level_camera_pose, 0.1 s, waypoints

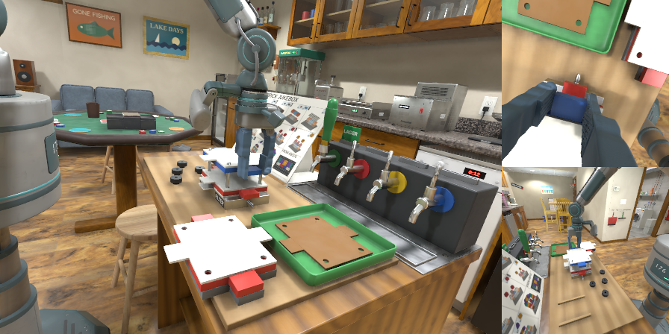R 7 191 559, 0 100 0, -88 0 -48, 39. Camera 295, 3 30 95, 99 -10 0
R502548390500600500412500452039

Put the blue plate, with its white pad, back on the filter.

R502552390500600500412500453001
